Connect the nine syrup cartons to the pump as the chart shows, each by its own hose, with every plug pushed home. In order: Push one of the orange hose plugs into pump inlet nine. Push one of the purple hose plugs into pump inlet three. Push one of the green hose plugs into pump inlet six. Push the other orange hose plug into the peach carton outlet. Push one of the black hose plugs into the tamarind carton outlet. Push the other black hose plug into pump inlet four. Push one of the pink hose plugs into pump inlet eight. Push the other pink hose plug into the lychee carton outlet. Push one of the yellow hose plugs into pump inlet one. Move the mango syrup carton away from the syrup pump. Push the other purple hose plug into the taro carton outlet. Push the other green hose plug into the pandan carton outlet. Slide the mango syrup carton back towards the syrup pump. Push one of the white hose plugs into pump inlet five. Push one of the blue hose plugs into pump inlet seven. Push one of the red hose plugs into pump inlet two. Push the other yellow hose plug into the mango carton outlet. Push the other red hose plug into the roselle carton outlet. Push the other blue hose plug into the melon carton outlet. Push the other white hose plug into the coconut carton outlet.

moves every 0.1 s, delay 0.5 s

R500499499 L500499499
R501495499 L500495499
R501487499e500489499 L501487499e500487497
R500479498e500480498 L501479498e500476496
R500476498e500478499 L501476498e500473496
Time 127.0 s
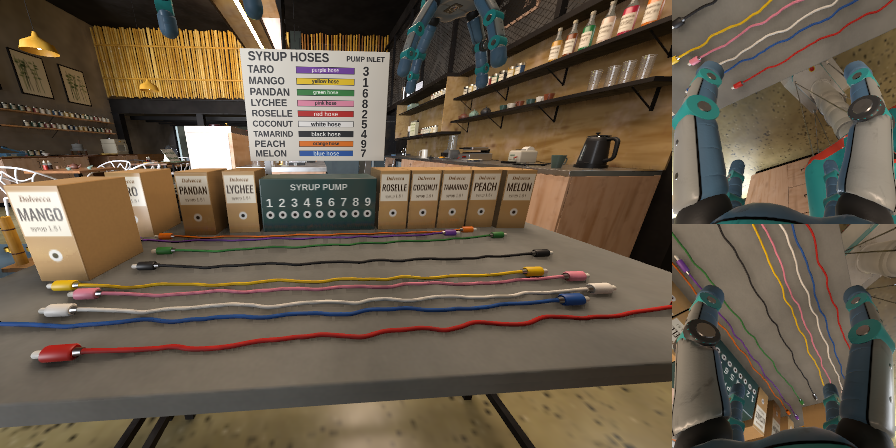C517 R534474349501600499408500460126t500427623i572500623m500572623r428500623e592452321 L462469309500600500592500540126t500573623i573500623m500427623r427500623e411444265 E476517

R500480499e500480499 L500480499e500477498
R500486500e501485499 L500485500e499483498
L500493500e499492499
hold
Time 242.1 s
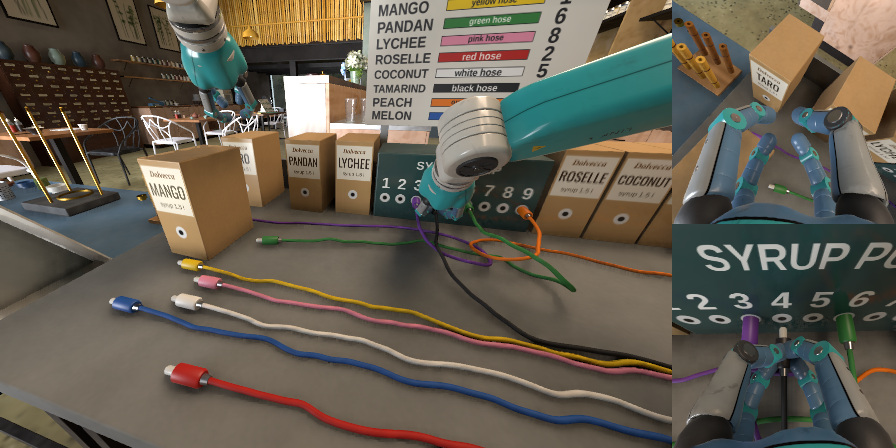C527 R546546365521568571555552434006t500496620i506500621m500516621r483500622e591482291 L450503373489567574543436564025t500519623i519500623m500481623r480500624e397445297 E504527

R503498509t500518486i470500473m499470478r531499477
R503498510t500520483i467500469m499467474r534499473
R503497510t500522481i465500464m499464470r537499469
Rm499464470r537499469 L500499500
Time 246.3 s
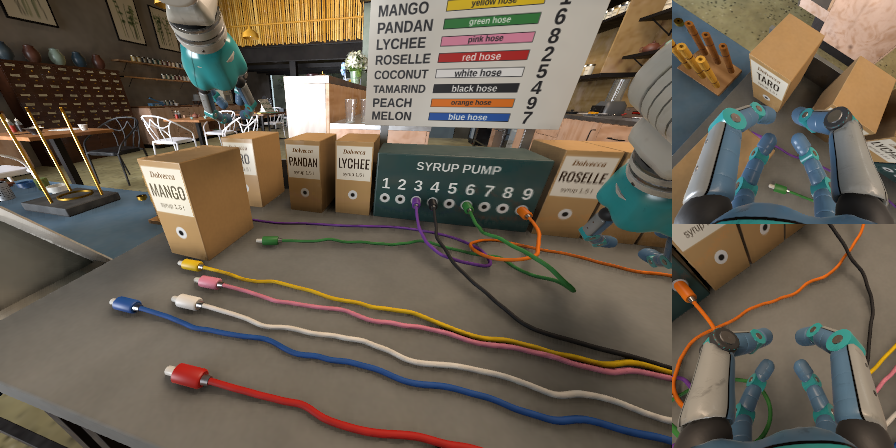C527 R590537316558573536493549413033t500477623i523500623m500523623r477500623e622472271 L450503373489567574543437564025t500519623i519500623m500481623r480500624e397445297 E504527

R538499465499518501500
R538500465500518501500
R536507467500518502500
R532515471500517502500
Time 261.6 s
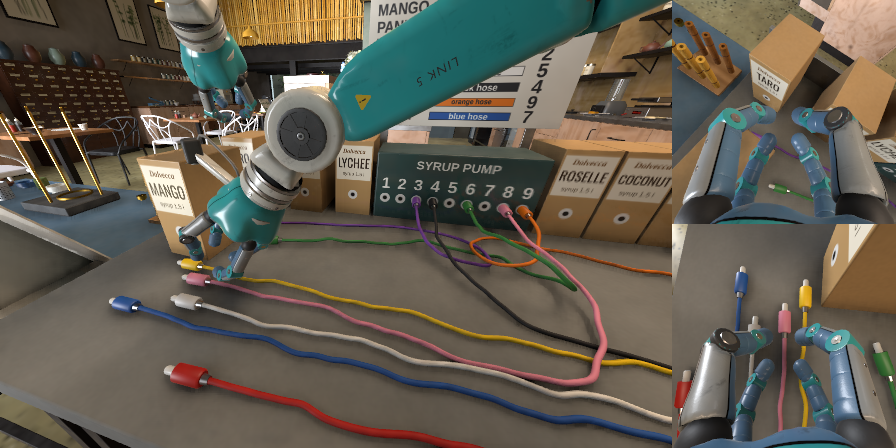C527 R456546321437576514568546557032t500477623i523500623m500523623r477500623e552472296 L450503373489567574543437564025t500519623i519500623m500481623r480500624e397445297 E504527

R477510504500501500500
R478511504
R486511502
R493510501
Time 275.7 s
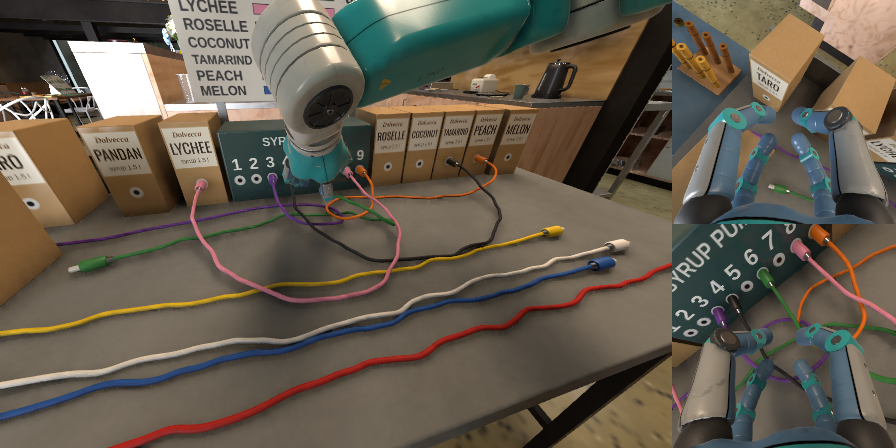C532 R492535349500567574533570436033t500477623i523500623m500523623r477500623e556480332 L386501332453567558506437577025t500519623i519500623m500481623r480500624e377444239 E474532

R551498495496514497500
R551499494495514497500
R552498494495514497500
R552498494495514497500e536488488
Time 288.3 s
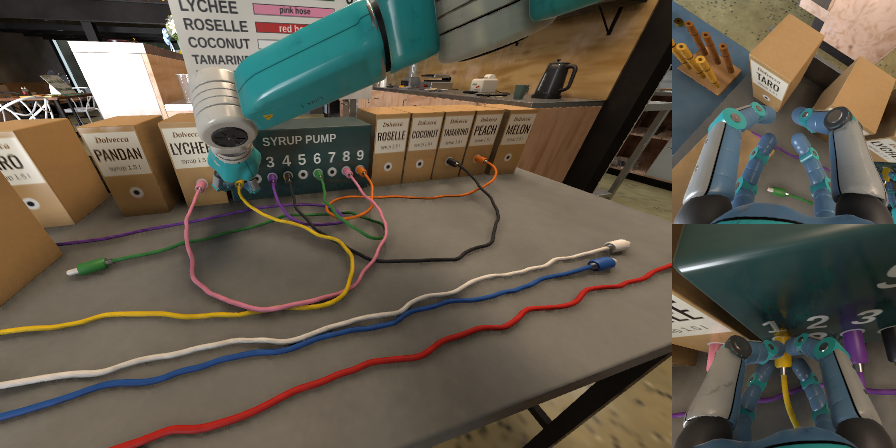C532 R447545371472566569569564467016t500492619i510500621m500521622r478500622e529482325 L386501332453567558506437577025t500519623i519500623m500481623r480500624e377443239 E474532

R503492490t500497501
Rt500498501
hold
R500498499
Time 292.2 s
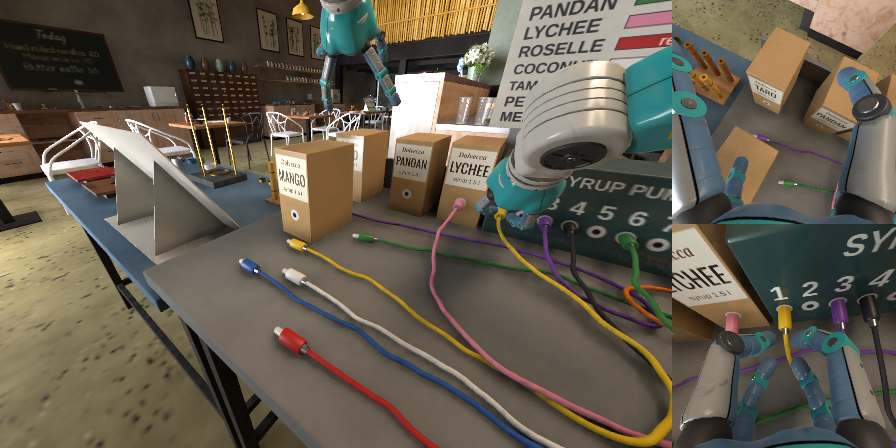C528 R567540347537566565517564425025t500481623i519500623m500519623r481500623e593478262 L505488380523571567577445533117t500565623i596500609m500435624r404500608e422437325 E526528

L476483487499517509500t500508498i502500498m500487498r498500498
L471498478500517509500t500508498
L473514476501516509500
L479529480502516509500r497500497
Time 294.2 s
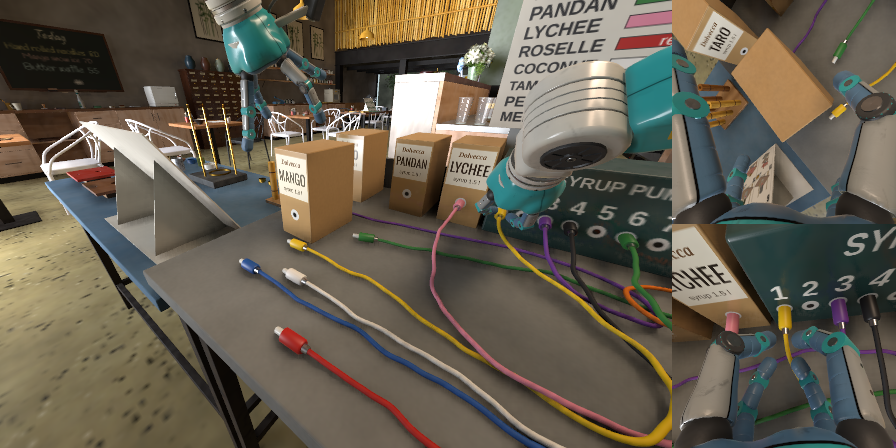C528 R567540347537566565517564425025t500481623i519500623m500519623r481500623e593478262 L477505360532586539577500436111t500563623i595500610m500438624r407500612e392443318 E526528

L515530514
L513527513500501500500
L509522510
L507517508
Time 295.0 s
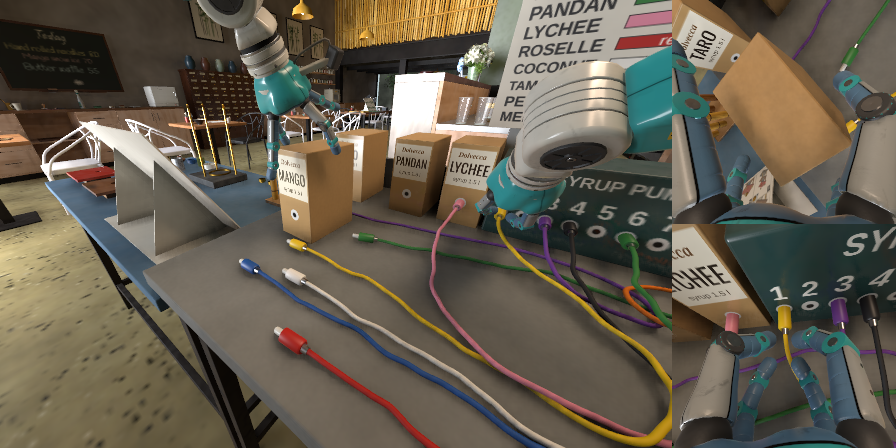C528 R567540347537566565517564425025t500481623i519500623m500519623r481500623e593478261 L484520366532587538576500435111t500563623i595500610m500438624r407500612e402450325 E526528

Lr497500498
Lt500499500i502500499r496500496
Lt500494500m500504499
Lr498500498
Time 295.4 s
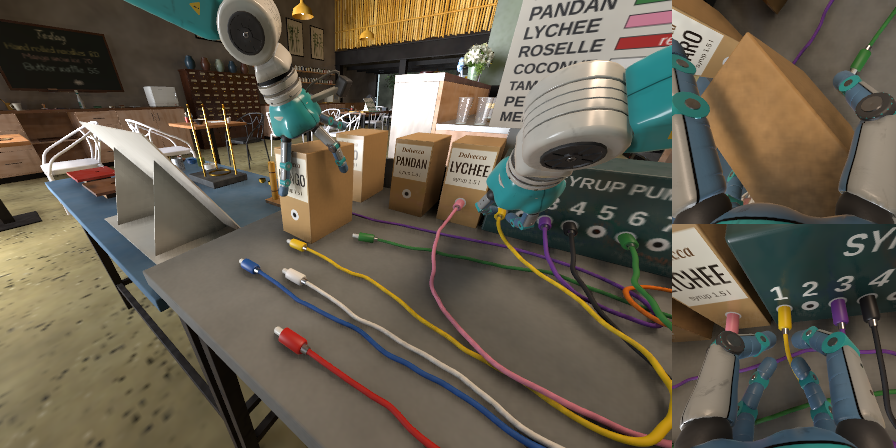C528 R567540347537566565517564425025t500481623i519500623m500519623r481500623e593478261 L487527369532587538576500435111t500563623i595500610m500438624r407500611e405453327 E526528

Lm500504500
Lt500498500m500505500
Lm500506500
Lt500498500
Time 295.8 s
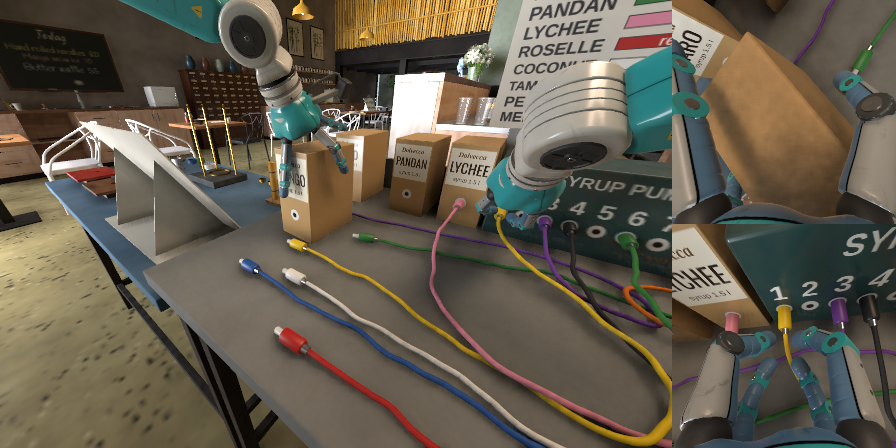C528 R567540347537566565517564425025t500481623i519500623m500519623r481500623e593478262 L487527369532587538576500435111t500562623i595500609m500438624r405500610e406453327 E526528

Lt500497500m500505500
Lt500496500m500506500
Lm500506500
Lt500497500m500505500
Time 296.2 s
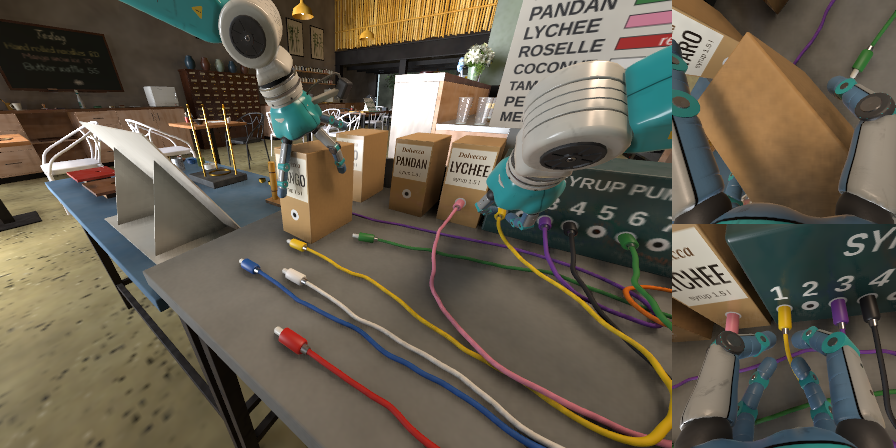C528 R567540347537566565517564425025t500481623i519500623m500519623r481500623e593478262 L487527369532587538576500435099t500557623i596500608m500444623r403500608e406453327 E526528

Lt500497500m500500501
Lt500496500
Lt500496500
Lt500497500m500499500
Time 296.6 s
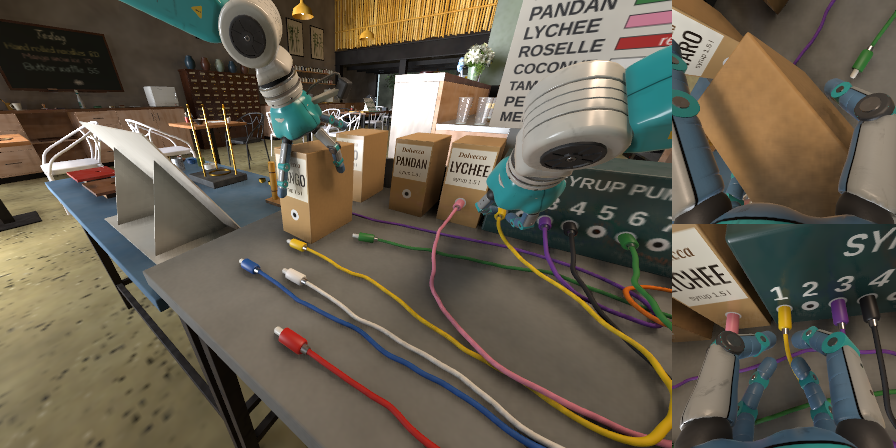C528 R567540347537566565517564425025t500481623i519500623m500519623r481500623e593478262 L487527369532587538576500435091t500554623i596500608m500449623r404500608e406453327 E526528

Lt500498500
Lt500497500
hold
Lt500496500
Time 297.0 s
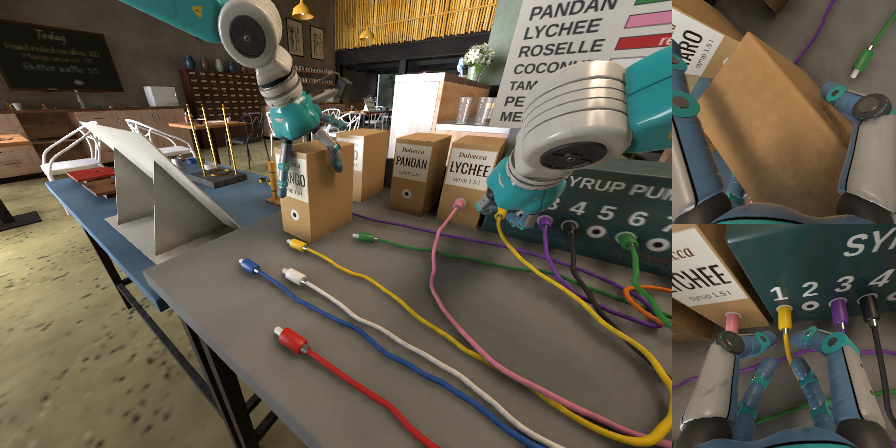C528 R567540347537566565517564425025t500481623i519500623m500519623r481500623e593478262 L487527370532587538576500435087t500550623i596500608m500450624r404500608e406453327 E526528

Lt500495500
Lt500493499i499500501m500510499r501500501
Lt500480496i496500503m500531495r504500504
Lt500468489i495500504m500547484r505500504
Lt500465487i495500504m500550481r505500504
Lt500463485i495500504m500551479r505500504
Li495500504r505500504
Li494500504r505500504
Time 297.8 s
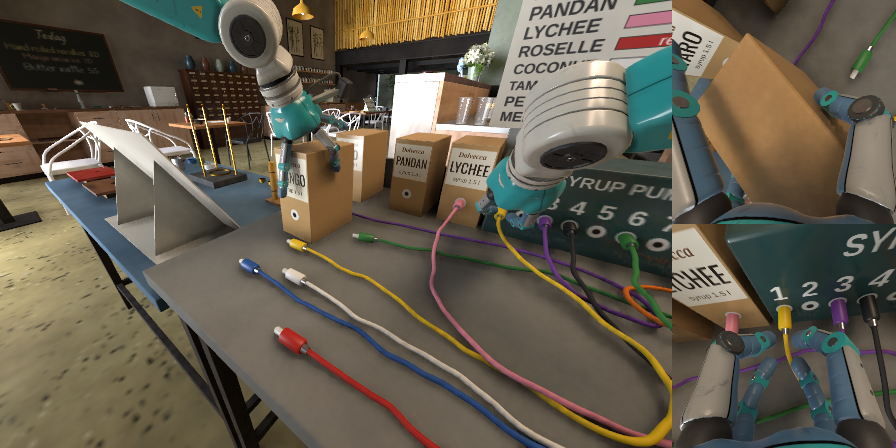C528 R567540347537566565517564425025t500481623i519500623m500519623r481500623e593478262 L487527369533587538576500435080t500543623i596500609m500450623r404500609e406453327 E526528

L499495499t500464486i494500504r506500504
L499489499i494500503r506500504
L496485501i494500503r506500504
L491482503i494500503r506500503
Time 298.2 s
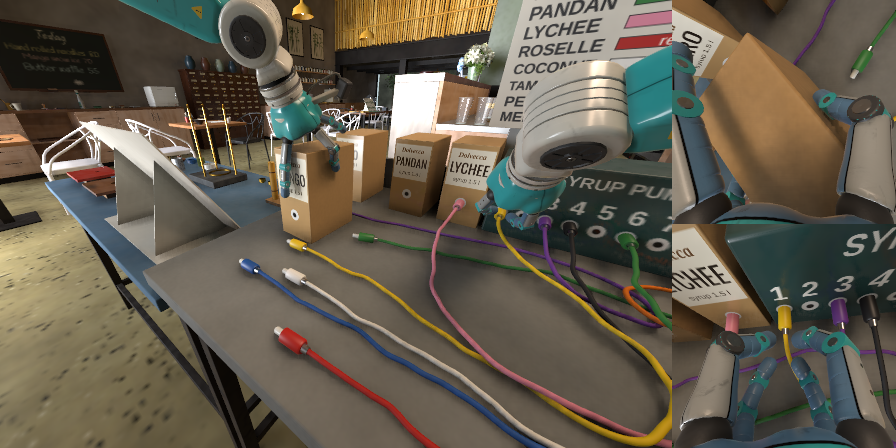C528 R567540347537566565517564425025t500481623i519500623m500519623r481500623e593478262 L487527369533587538576500435077t500542623i590500614m500452623r409500613e406453327 E526528

L482482506501499499500
R499498498500500500500 L473485508501498499500i496500502m500551478r504500502
L466484502501498500500i496500502r506500503
R499498498 L464486493500498500500
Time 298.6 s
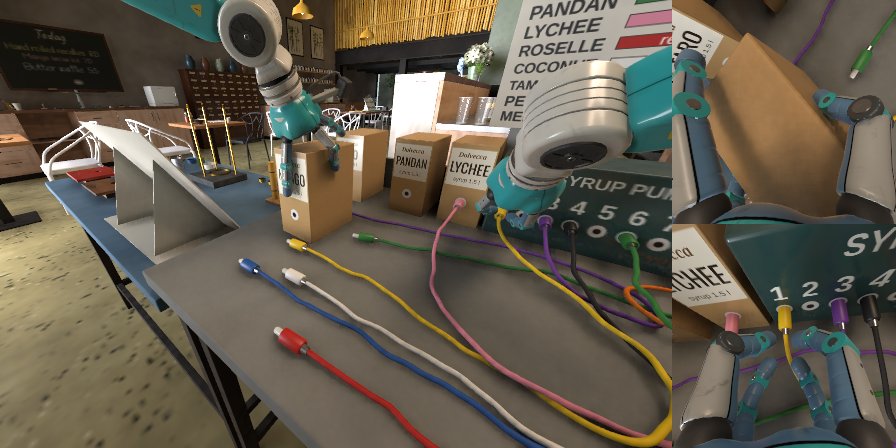C528 R567540347537566565517564425025t500481623i519500623m500519623r481500623e593478261 L487526369532587538576500435077t500542623i584500618m500452623r414500616e405453327 E526528

L468488482500498500500e474493483
L472491473e475495482
L475492469e475495480
L475492469501499500500e476497479
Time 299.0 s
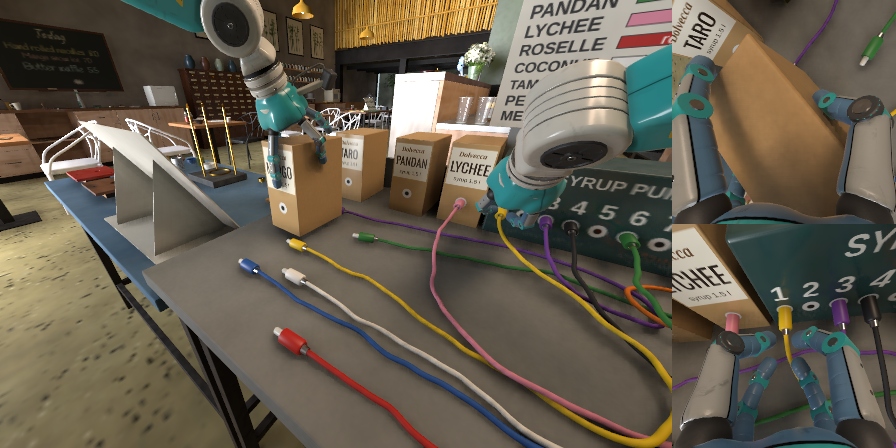C528 R567540347537566565517564425025t500481623i519500623m500519623r481500623e593478261 L479524372532587538577500436077t500542623i578500620m500452623r418500619e399452324 E526528

L479494473e478496480
L486497481
L493500489
L497502495
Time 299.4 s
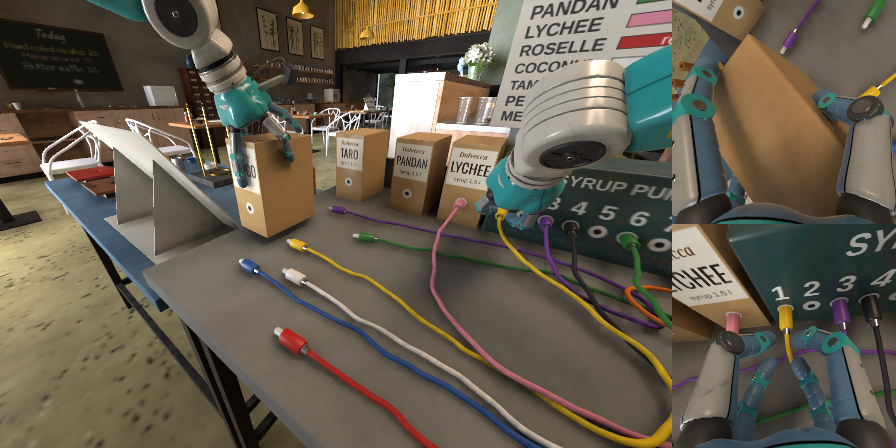C528 R567540347537566565517564425025t500481623i519500623m500519623r481500623e593478261 L465522367531587539579500438077t500542623i576500622m500452623r419500619e387450316 E526528

L499500497
hold
hold
hold
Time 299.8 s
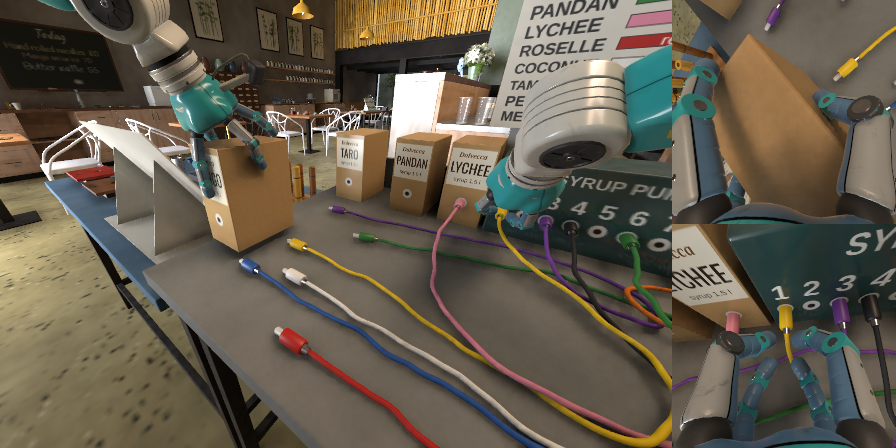C528 R567540347537566565517564425025t500481623i519500623m500519623r481500623e593478261 L456523356531587539579500439077t500542623i576500622m500452623r419500619e378449309 E526528

hold
hold
hold
L500492497
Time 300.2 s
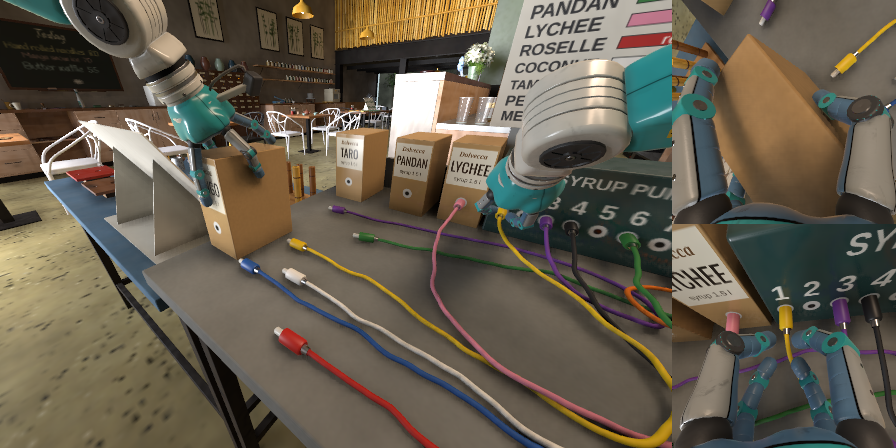C528 R567540347537566565517564425025t500481623i519500623m500519623r481500623e593478261 L456526356530587539579500439077t500542623i576500622m500452623r419500619e378450309 E526528

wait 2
L501498498t500473492m500539489r504500502
Lt500492499m500512499r501500501
Lt500501500m500499500r501500500
Lt500502500m500498500r501500500
Lt500503500m500497500r501500500
Lt500505500i502500499m500497500r500500501
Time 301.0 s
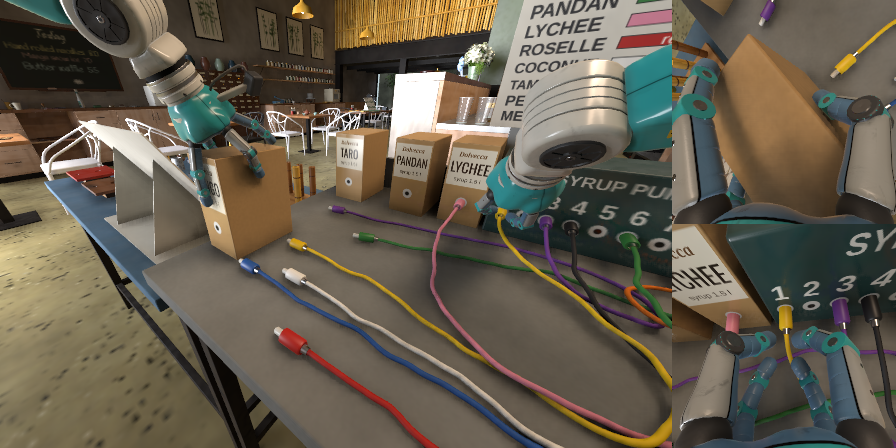C528 R567540347537566565517564425025t500481623i519500623m500519623r481500623e593478261 L456526356530587539579500439077t500542623i576500622m500452623r419500619e378450309 E526528

Lt500515500i510500495m500488500r497500498
Lt500517500i514500492m500487500r492500495
L499500498t500512500m500492499r490500492
Li510500493m500499499r491500494
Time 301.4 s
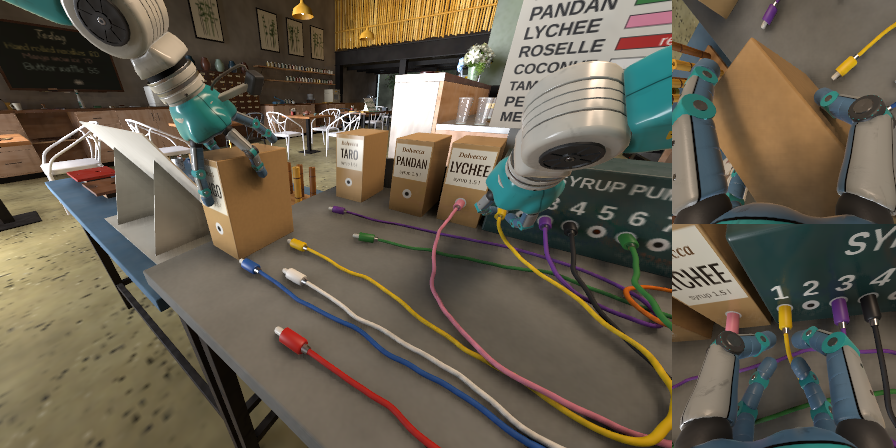C528 R567540347537566565517564425025t500481623i519500623m500519623r481500623e593479262 L457525357531586541579500439082t500544623i575500622m500448623r417500618e378450310 E526528

Li508500494r493500494
Li506500495r496500497
Li504500497
hold
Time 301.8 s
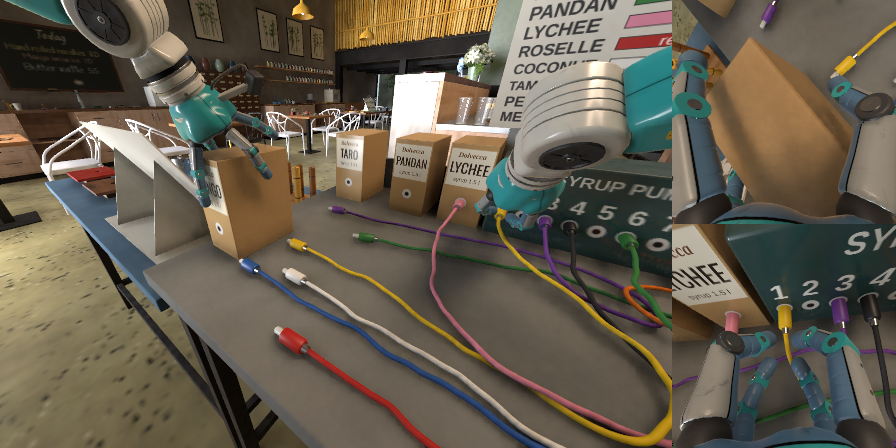C528 R567540347537566565517564425025t500481623i519500623m500519623r481500623e593479262 L456525356531586540579500439112t500561623i587500616m500436624r410500614e378450310 E526528

L499497499i501500499
L498494497
L496488494
L493481491
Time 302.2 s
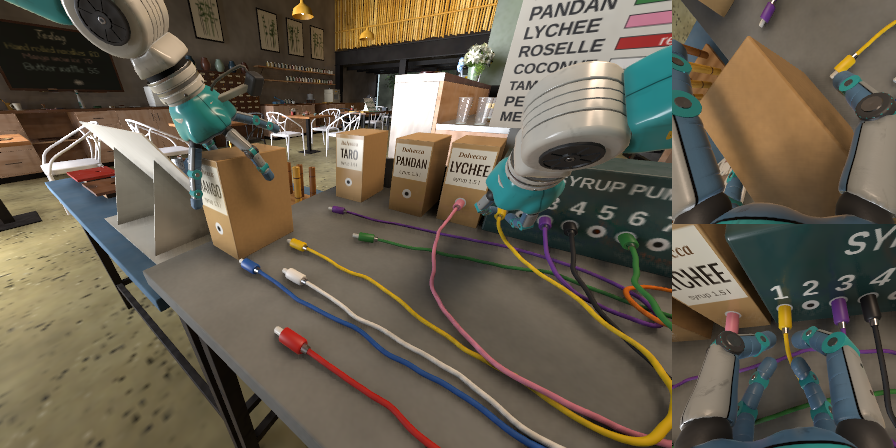C528 R567540347537566565517564425025t500481623i519500623m500519623r481500623e593479262 L456526356531587540579500439111t500563623i594500610m500438623r404500608e378450310 E526528

L491475488
L490469486
L489466485
L488466485
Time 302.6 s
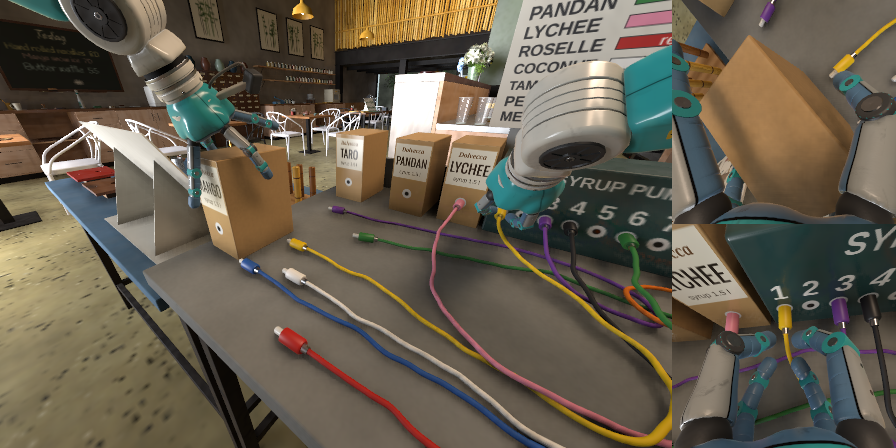C528 R567540347537566565517564425025t500481623i519500623m500519623r481500623e593478262 L456524355530587540579500439111t500563623i596500609m500438623r403500608e378450309 E526528

L490471486
L494483492
hold
L500498500
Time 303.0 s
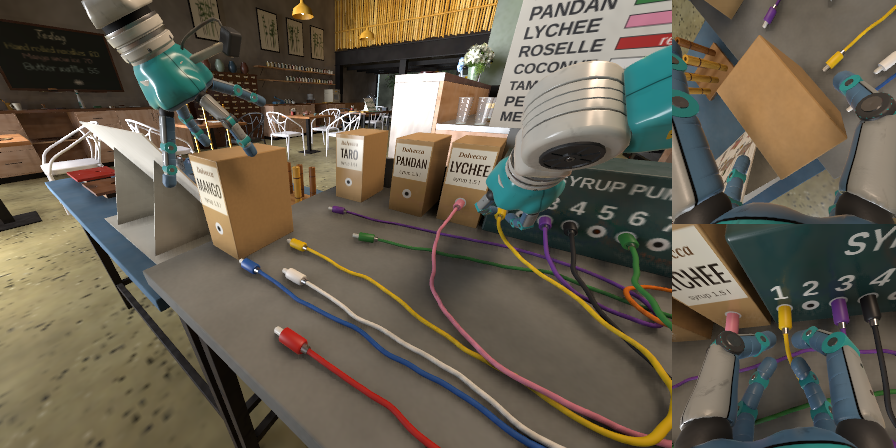C528 R567540347537566565517564425025t500481623i519500623m500519623r481500623e593478262 L451512350531586540579500439112t500563623i596500609m500438623r403500608e370447300 E526528

hold
hold
hold
L499499500
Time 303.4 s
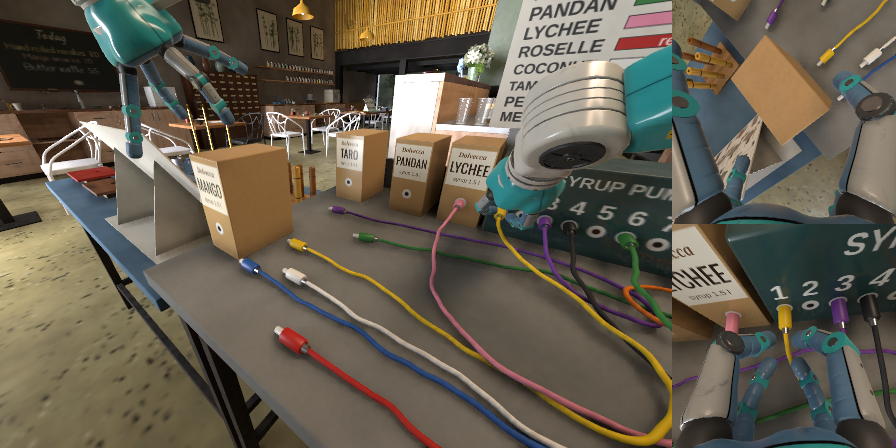C528 R567540347537566565517564425025t500481623i519500623m500519623r481500623e593479262 L449504346531587540579500439112t500563623i596500609m500438623r403500608e367446295 E526528

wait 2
R500497499
R499491499499495499500 L499496500
R498484499499490498500 L499494500
R498478499499486497500 L500493499
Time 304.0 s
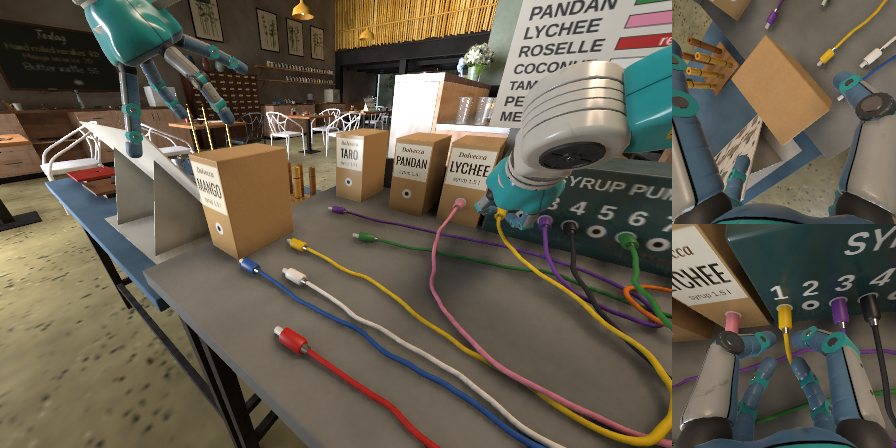C528 R567540347537566565517564425025t500481623i519500623m500519623r481500623e593478262 L449504346530587540579500439112t500563623i596500609m500438623r403500608e367446295 E526528

R498474498498483497500 L500493498
R497473498498481497500 L500492499
R497472499499481497500e514475490 L500491499
R497473499498481497500 L500490499
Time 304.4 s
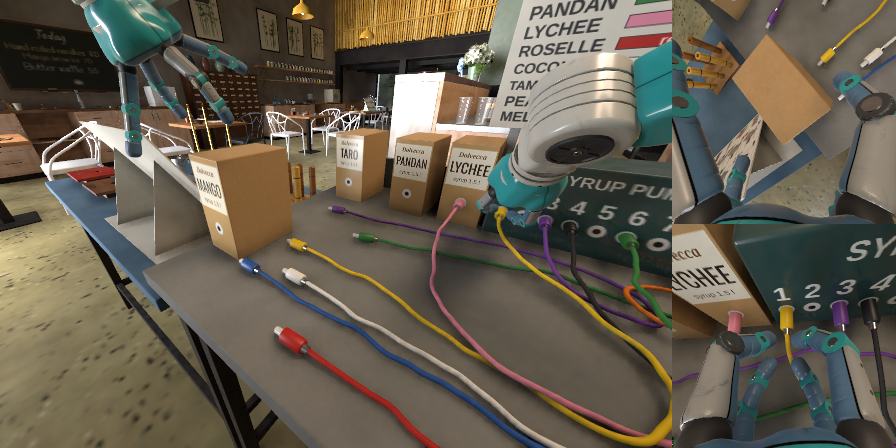C528 R567537347533567567523563426025t500481623i519500623m500519623r481500623e595476261 L448503347530587540579500439112t500563623i596500609m500438623r403500608e367446294 E526528

R497473499498481497500 L499490499
R497472499498482497500 L499490500
R498472499498482497500 L500489499
R497473499499481497500 L500488499
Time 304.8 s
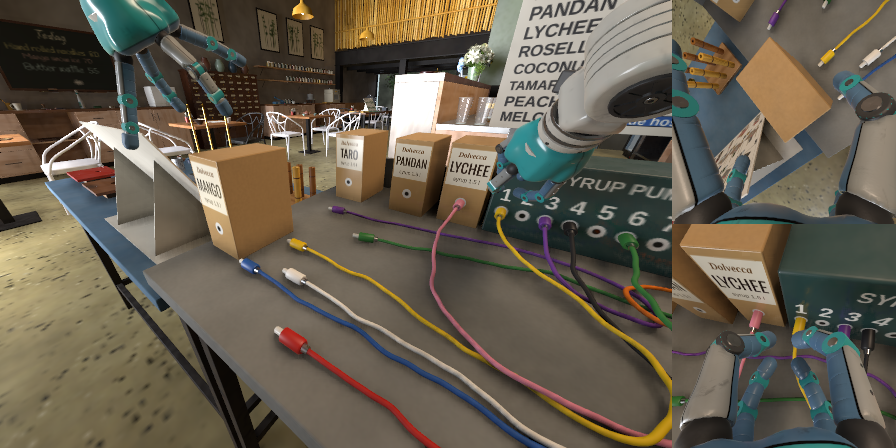C528 R566528346520567571543560432025t500481623i519500623m500519623r481500623e600469258 L448501346530587540579500439112t500563623i596500609m500438623r403500608e367446294 E526528

R498473499498481497500 L500488499
R498473499498481497500 L500488499
R497472499498481497500 L499487500
R497473499498482497500 L499488500
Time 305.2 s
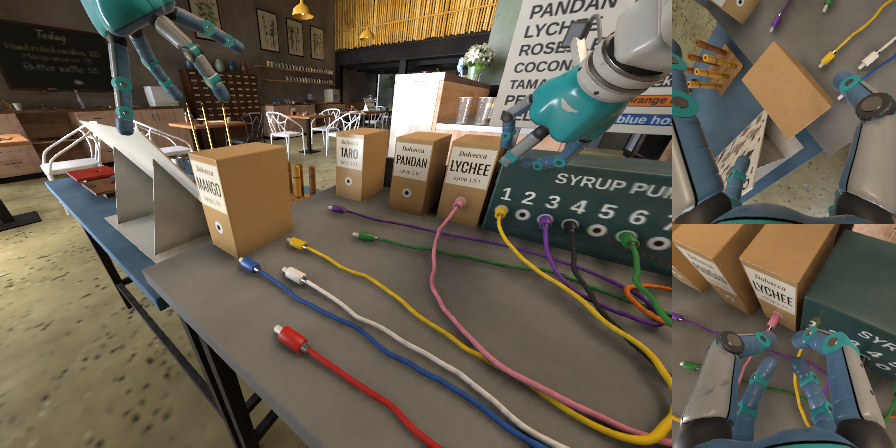C528 R564514346500569572565555447025t500481623i519500623m500519623r481500623e605456252 L448496346530587540579500439112t500563623i596500609m500438623r403500608e367445294 E526528

R497474499499481496500 L500489499
R494477499499481496500 L500489499
R490481498499481497500 L500490499
R483489498499481497500 L499491499
